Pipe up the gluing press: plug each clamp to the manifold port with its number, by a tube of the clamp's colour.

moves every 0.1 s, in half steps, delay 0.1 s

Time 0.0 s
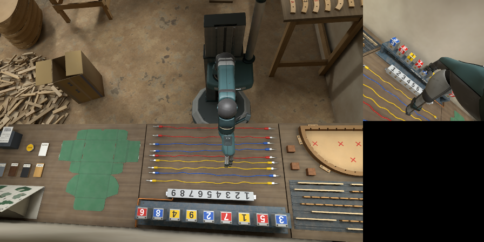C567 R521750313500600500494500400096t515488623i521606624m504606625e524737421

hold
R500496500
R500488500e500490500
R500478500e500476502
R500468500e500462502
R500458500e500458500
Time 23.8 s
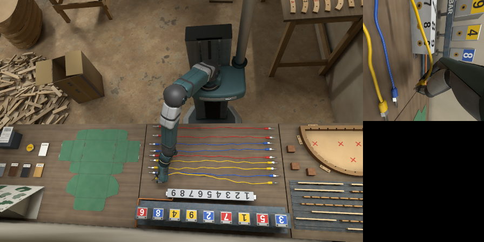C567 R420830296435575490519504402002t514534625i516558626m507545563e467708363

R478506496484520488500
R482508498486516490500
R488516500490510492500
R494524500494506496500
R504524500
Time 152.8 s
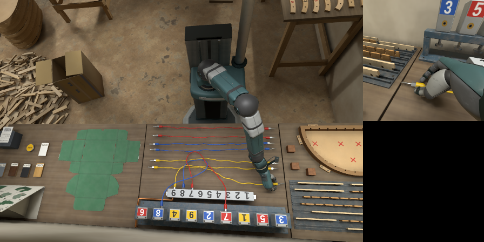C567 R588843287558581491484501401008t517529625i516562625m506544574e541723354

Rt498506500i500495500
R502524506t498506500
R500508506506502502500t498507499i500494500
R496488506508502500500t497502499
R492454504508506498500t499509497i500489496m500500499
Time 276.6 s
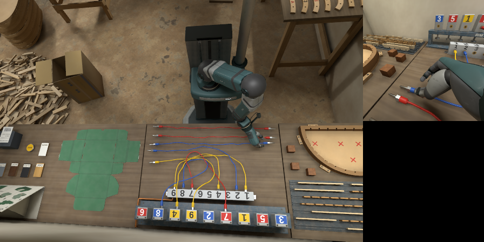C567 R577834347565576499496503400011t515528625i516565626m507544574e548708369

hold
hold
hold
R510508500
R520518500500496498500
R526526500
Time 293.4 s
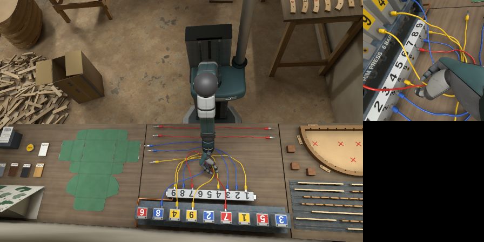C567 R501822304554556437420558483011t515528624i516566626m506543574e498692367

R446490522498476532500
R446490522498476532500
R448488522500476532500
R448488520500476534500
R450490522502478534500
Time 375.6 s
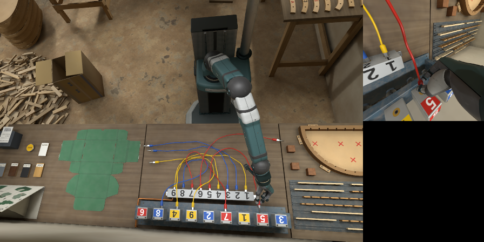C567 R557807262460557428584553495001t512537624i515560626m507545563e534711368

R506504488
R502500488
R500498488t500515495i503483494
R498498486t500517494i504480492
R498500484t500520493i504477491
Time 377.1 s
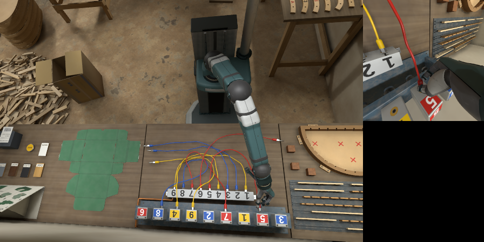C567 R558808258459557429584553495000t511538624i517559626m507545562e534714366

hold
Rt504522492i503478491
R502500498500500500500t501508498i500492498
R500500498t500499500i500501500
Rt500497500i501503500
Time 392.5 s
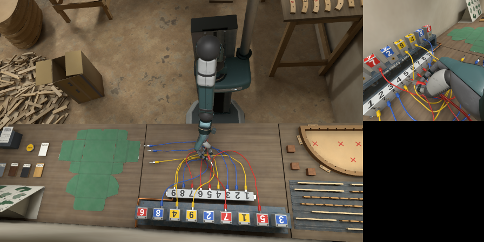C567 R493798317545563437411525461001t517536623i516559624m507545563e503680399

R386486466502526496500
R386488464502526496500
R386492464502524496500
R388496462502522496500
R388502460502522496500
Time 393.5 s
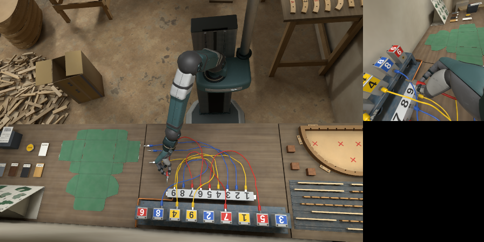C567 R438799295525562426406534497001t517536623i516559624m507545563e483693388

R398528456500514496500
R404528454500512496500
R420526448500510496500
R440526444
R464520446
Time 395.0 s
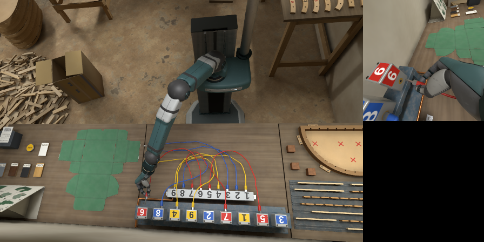C567 R414808273522562424408538505002t516535624i516560625m507545563e470717374

hold
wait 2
R504498496t501509497i502491497
R508498490500498500500t501510497i502489497
R510500490
R508500492500498500500t501510497
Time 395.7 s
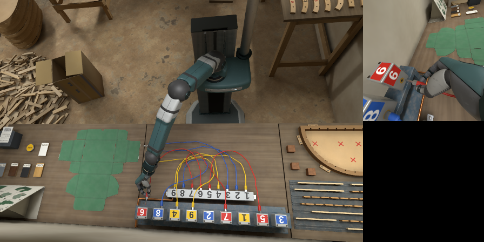C567 R415808272522562425408538504001t516536623i516560625m507545563e471717373

R504500490i501489496
R500500488
R496500490
R496498492
R500498494
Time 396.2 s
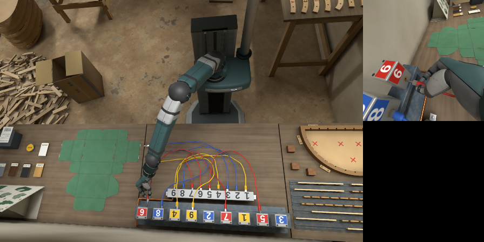C567 R415808269523562425408538503001t516535624i516559625m507545563e471719372

R504498494500498502500
R500500496
R494500496500500500500
R494500494
R496500492
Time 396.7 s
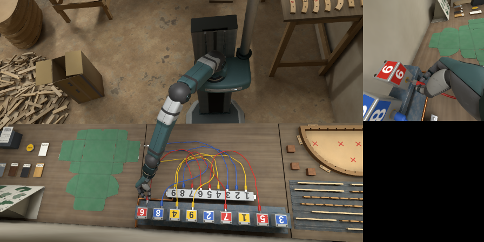C567 R415808268523562425408538503001t516535624i516559625m507545563e470720372

R498498490
R498498490
R498498488t502512496i502488496
R502500484t503515495i503485494
R502500482500498500500t504517494i503482493
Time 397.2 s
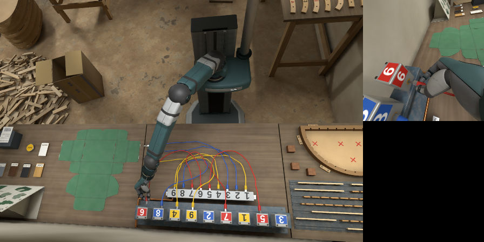C567 R414808266523562425408538503001t515536623i516559625m507545563e470722371

R502500482t505520493i504480492
R502500486t504523491i504478490
R502498486t504525489i504475488
hold
Rt505524489
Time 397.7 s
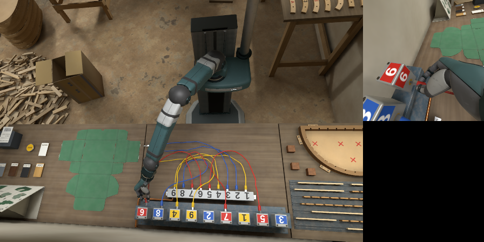C567 R414808265524562425408539503000t515537623i517559625m507545563e470724370

R504500492
R502500496
hold
hold
R502500496t504518493i502481492
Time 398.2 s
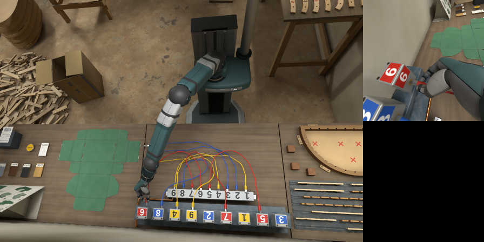C567 R414808265524562425408538502000t515537623i517559625m507545563e470723371

R500500500500500500500t501506498i500493498
Rt500499500i500501500
R502500502t500497500i501503500
R502502512
R504504524498502500500
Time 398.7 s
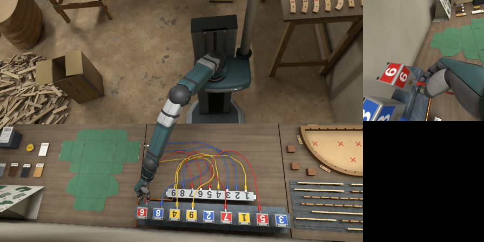C567 R414808265524562425408538502004t515534623i517562625m507545563e470722371

R504502530498504500500
R504502526t500498500i499500500m500499502
R502500514i499499500
R500502504t500497500i499500500m500499505
Rt500498501i499501501m500500506
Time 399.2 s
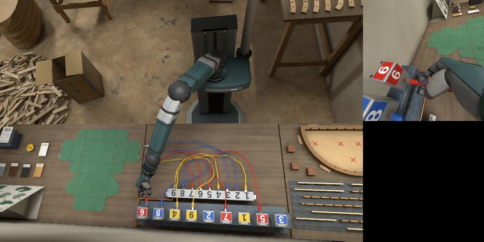C567 R415809271522561424408538504006t515532623i517562625m507544564e470718373

Rt500498501m500500503
Ri499501500m500500502
Rm500500502
hold
Rm499500502
Rt500505500i500496500m499500504
hold
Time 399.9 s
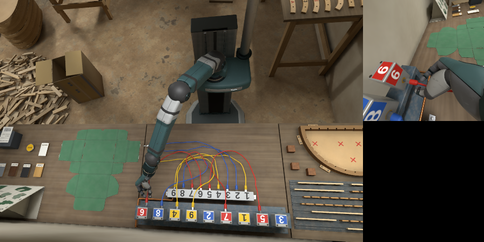C567 R414809271522561424408538504008t515530624i516563625m506543572e470718373

R500498500t500505500i500496500
Rt500504500i500496500
Rt500504500i500496500
Rt500504500i500496500
Rt500504500i501495500
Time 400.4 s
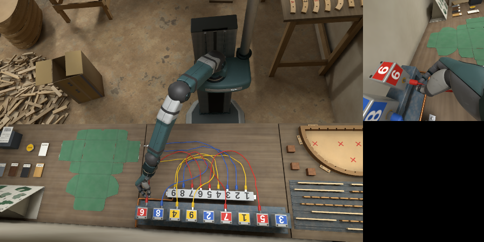C567 R414809271522561424408538504000t515537624i516557626m506543574e470718373

Rt500504500i501495500
R500500496t500505500i501494500
R502500488t500507500i501493499
R504500480500498500500i500497499
R504500474t502514495i502486495m500500499
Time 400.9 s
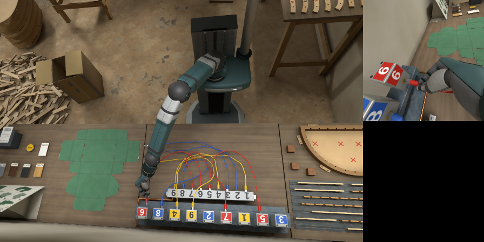C567 R415808270523561424408539504000t513539626i516556627m506543574e470719373

R504500468t504524490i505475490m501500497
R504500464498498500500t505531485i506469485
R504498458t505532486m500500497
R506498456498496502500m500500497
R508502468m500500497
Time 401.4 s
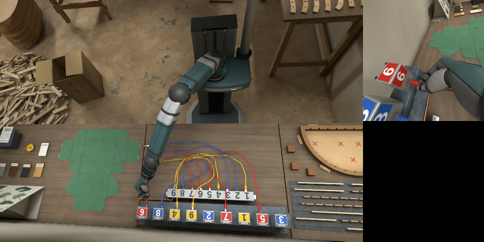C567 R414808267524562425408539503000t513539625i516555627m506544570e470722371

R508500470m500500497
R506502470m500500497
Rm500500497
R508502472m500500497
R506504478m500500497
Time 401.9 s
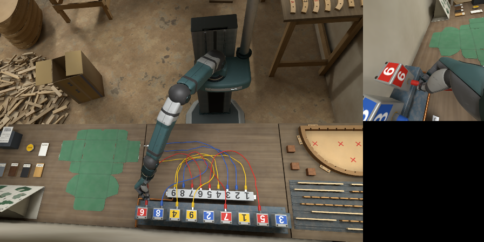C567 R414808267524562425408539503000t513540625i516555627m506544565e470722371

R504504486496500502500m500501498
R504504492m500501498
R502504496498500500500
R502504496
R502504494500500500500
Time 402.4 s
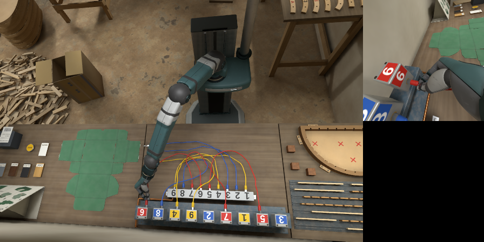C567 R414808267523561425408538503000t513539625i516555627m506545563e470721372

hold
hold
hold
Rt505530487i506470486
Rt504521491i504479491m500500503
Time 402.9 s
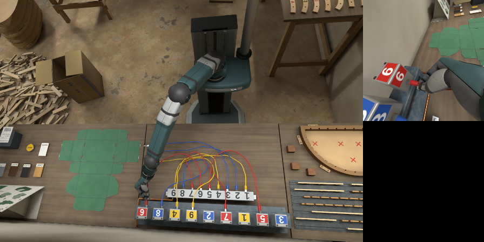C567 R414808268523561424408538503000t513539625i516555627m506545563e470721372

Rt502503497i501496497m500499506
R502500496t502490499i499510499m500499510
R494480502498502500500t502488500i499511499m500499508
R486454514t502487500i499512499
R486434540502500504500t500494500i499505500m500500502
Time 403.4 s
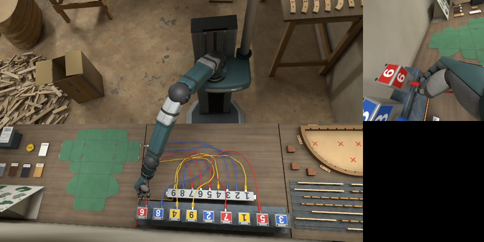C567 R413804268522561424408538504010t515529625i515565625m507543573e470718373

R492432560506496508500t500499500i500501500
R496448568508488516500
R496474566512480524500
R496492558514476528500
R498500552516474528500
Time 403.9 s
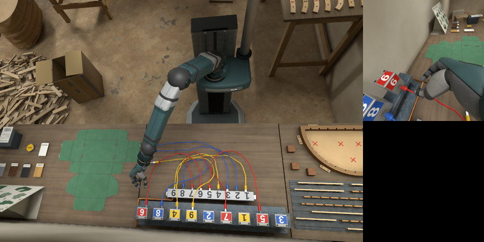C567 R411794284520570431403523495012t515527625i515566625m507543574e472703383

R498500552516476526500
R498500552516476526500
R500504550516476526500
R500504548518476528500
R500504546518476528500
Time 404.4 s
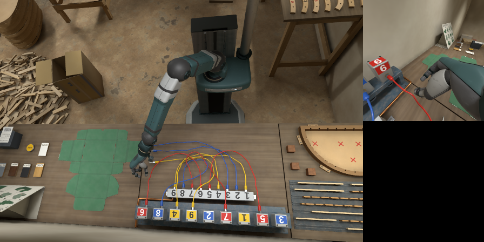C567 R410795298515583446403501476012t515527625i515566625m507543574e473697389

R500506544518476528500
R500508542518476526500
R498510542518478526500
R500510542518478526500
R500510540518476528500
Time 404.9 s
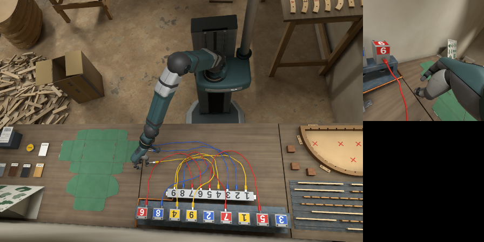C567 R410797310503592462412484455012t515527625i515566625m507543574e474693394

R500512538518476528500
R500514536518478526500
R500516534520478526500
R500516534520478526500
R502518534520478526500
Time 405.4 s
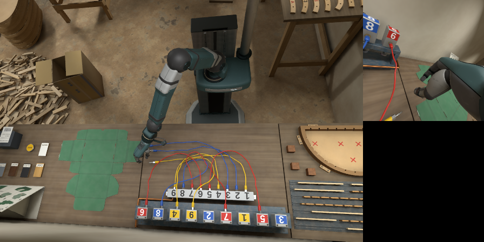C567 R409801320486596477429474435012t515527625i515566625m507543574e474692396

R502518532520478526500
R500518532520478528500
R500520532520478528500
R500520532520478526500
R500520532520480526500
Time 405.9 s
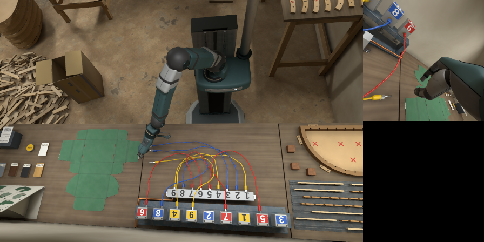C567 R408806328466593489450472418012t515527625i515566625m507543574e473692397

R500520532520480526500
R502524532522480526500
R502528534522480526500
R500532536522480528500
R500544538522480528500
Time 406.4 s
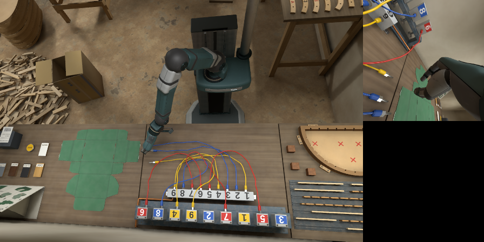C567 R408812337446584497473479406012t515527625i515566625m507543574e470694396

R500554540522482526500
R498566540518486524500
R498572538516488520500
R500572532512492514500
R500562524508496508500
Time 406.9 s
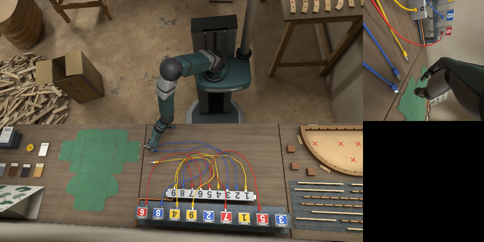C567 R407828347431572502488491401012t515527625i515566625m507543574e462705391

R498546516504498506500
R498532512
R500516506502500502500
hold
hold
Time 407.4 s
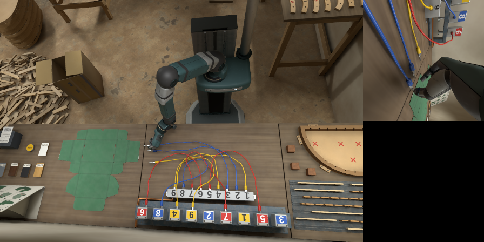C567 R407835349429570503489493401012t515527625i515566625m507543574e458711389

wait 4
R500500498500500500500
R498500498
hold
hold
hold
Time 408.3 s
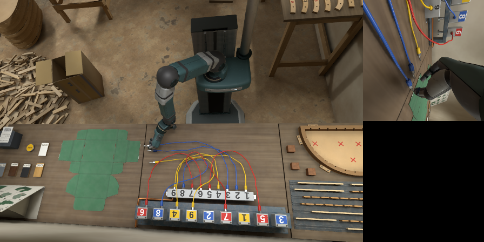C567 R407835349429570503489493401012t515527625i515566625m507543574e458711389

R502508502500498504500
R504516502500496508500
R504524502500496510500
R502530500502496508500
R500530500502498506500
R500528500500498504500
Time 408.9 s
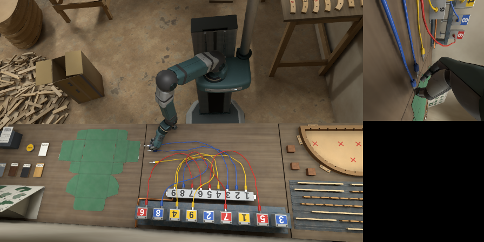C567 R407840349425566501492493401012t515527625i515566625m507543574e455718386

R502522500
R502518500500500500500
hold
hold
Ri500501501
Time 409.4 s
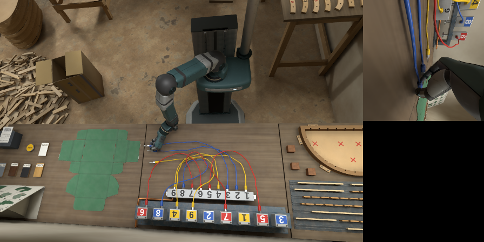C567 R407844349424565501493492401011t512528624i515565625m507543574e454721385

Rt505500501
Rt506499501
R500508500t505505500i500494500
R498514498t504505500
R500522498t504505500i501492499
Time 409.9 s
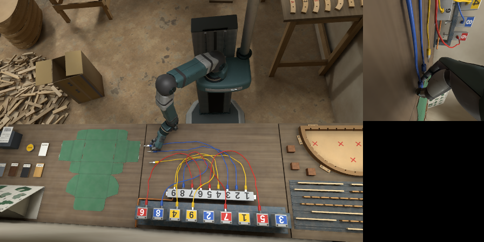C567 R407844349423564501493493401009t511530624i515564626m507543574e454721385

Rt504506500i501491499
R500522500t504506500
Rt504506500i501491499
Rt504507500i502490499
Rt504507500i502490499
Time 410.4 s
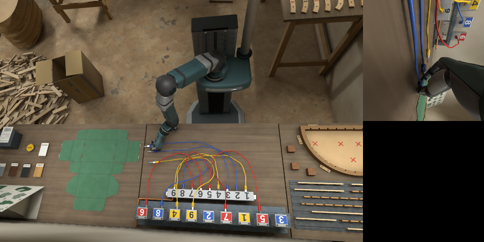C567 R407844349423563500493491401003t511534625i515561627m507543574e454722384

R500520502t504506498i502490497
R504506500506498496500t505513495i503483493m500500498
R508484498t506520492i505476490m500500497
R516452494508494496500t505521492i505474489m500500497
R522418490508492500500t503519493i504479492m500500497
